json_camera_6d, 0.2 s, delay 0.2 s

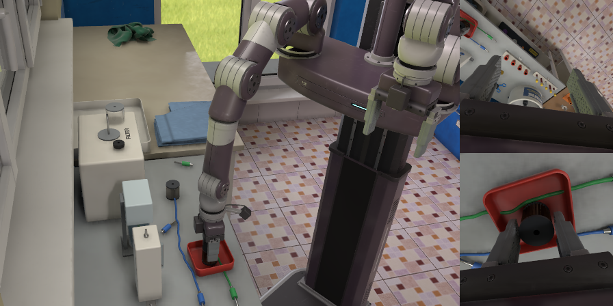R -54 263 1357, -6 83 55, 25 55 -80, 48. L 308 -29 930, -6 83 56, 73 42 -54, 94. Base. Camera 1019, 6 -83 -55
{"right": {"position": [-0.054, 0.263, 1.357], "rotation": [0.967, -0.086, 0.238, 0.246, 0.548, -0.800], "gripper": 0.048}, "left": {"position": [0.308, -0.029, 0.930], "rotation": [0.680, -0.373, 0.631, 0.731, 0.415, -0.542], "gripper": 0.094}, "base": [0.000, 0.000, 0.000]}

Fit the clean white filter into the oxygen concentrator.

{"right": {"position": [-0.053, 0.258, 1.354], "rotation": [0.967, -0.080, 0.242, 0.246, 0.547, -0.800], "gripper": 0.058}, "left": {"position": [0.308, -0.029, 0.930], "rotation": [0.680, -0.373, 0.631, 0.731, 0.415, -0.542], "gripper": 0.094}, "base": [0.000, 0.000, 0.000]}
